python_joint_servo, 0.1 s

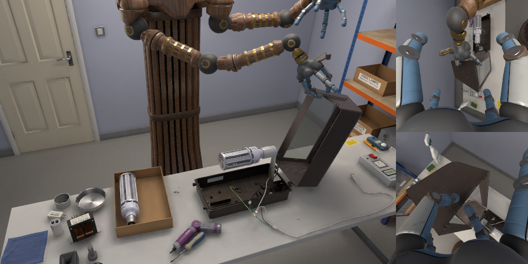R joints -44 69 -19 49 8 -75 158, 730 537 538, 49 45 -74, 0 -85 -52, 25, tips 0 -22 179, 146 0 157, 0 22 179, -146 0 157. L joints 94 85 -46 97 -60 97 -131, 523 598 807, 51 -51 -69, -78 -61 -13, 195, tips 0 110 179, 110 0 179, 0 -110 179, -110 0 179. Torso joints 655. Camera 1811 -452 1197, -79 26 -55, 31 95 1
right.servo_j([-0.771, 1.206, -0.340, 0.855, 0.137, -1.303, 2.752])
right.gripper.move(0.025)
right.move_thumb(0.000, -0.022, 0.179)
right.move_index(0.146, 0.000, 0.157)
right.move_middle(0.000, 0.022, 0.179)
right.move_ring(-0.146, 0.000, 0.157)
left.servo_j([1.646, 1.478, -0.802, 1.689, -1.054, 1.688, -2.287])
left.gripper.move(0.195)
left.move_thumb(0.000, 0.110, 0.179)
left.move_index(0.110, 0.000, 0.179)
left.move_middle(0.000, -0.110, 0.179)
left.move_ring(-0.110, 0.000, 0.179)
torso.move(0.655)

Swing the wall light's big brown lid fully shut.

right.servo_j([-0.778, 1.198, -0.338, 0.832, 0.131, -1.270, 2.756])
right.gripper.move(0.024)
right.move_thumb(0.000, -0.023, 0.179)
right.move_index(0.145, 0.000, 0.157)
right.move_ring(-0.147, 0.000, 0.157)
left.servo_j([1.645, 1.479, -0.802, 1.691, -1.054, 1.687, -2.285])
